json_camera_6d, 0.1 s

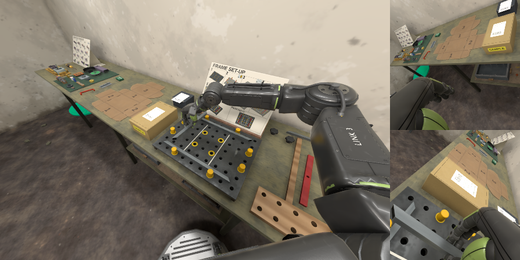R -25 -25 633, 0 71 70, -79 -43 43, 10, tips 15 34 124, 23 58 125, 6 59 125, -10 43 56, -22 42 51. L -472 65 233, 0 71 71, 18 70 -70, 96, tips 15 12 123, 21 -106 124, 4 -106 125, -13 -107 122, -28 -104 102. Base. Head -10 45. Camera 1390, 0 -71 -71
{"right": {"position": [-0.025, -0.025, 0.633], "rotation": [-0.610, 0.556, -0.565, -0.793, -0.429, 0.434], "gripper": 0.010, "thumb": [0.015, 0.034, 0.124], "index": [0.023, 0.058, 0.125], "middle": [0.006, 0.059, 0.125], "ring": [-0.010, 0.043, 0.056], "little": [-0.022, 0.042, 0.051]}, "left": {"position": [-0.472, 0.065, 0.233], "rotation": [0.984, -0.124, 0.126, 0.176, 0.696, -0.696], "gripper": 0.096, "thumb": [0.015, 0.012, 0.123], "index": [0.021, -0.106, 0.124], "middle": [0.004, -0.106, 0.125], "ring": [-0.013, -0.107, 0.122], "little": [-0.028, -0.104, 0.102]}, "base": [0.000, 0.000, 0.000], "head": [-0.176, 0.784]}

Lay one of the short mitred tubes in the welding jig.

{"right": {"position": [-0.024, -0.025, 0.633], "rotation": [-0.609, 0.556, -0.565, -0.793, -0.427, 0.434], "gripper": 0.000, "thumb": [0.016, 0.050, 0.119], "index": [0.022, 0.049, 0.122], "middle": [0.006, 0.052, 0.122], "ring": [-0.010, 0.043, 0.056], "little": [-0.021, 0.041, 0.051]}, "left": {"position": [-0.472, 0.064, 0.234], "rotation": [0.984, -0.122, 0.126, 0.176, 0.696, -0.696], "gripper": 0.096, "thumb": [0.015, 0.012, 0.123], "index": [0.021, -0.106, 0.124], "middle": [0.004, -0.106, 0.125], "ring": [-0.013, -0.107, 0.122], "little": [-0.028, -0.104, 0.102]}, "base": [0.000, -0.001, 0.050], "head": [-0.175, 0.784]}
